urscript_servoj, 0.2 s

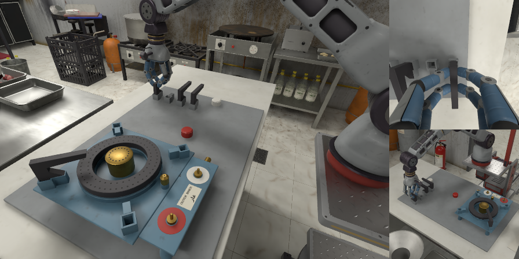R joints 8 51 65 1 64 -8, 992 -96 77, 1 1 -100, 100 0 1, 8, tips 18 -13 146, 18 12 146, -18 12 146, -18 -12 146. Torso joints 400. Base. Camera 553 557 417, 31 -74 -59, -91 -41 4
servoj([0.1379, 0.8901, 1.1305, 0.0094, 1.1130, -0.1377])
rq_move(238)
set_thumb([0.018, -0.013, 0.146])
set_index([0.018, 0.012, 0.146])
set_middle([-0.018, 0.012, 0.146])
set_ring([-0.018, -0.012, 0.146])
set_torso([0.400])
set_base([0.000, 0.000, 0.0000])

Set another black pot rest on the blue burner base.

servoj([0.1378, 0.8714, 1.1143, 0.0089, 1.1472, -0.1372])
rq_move(255)
set_thumb([0.018, 0.002, 0.139])
set_index([0.018, -0.011, 0.135])
set_middle([-0.018, -0.011, 0.135])
set_ring([-0.018, 0.012, 0.135])
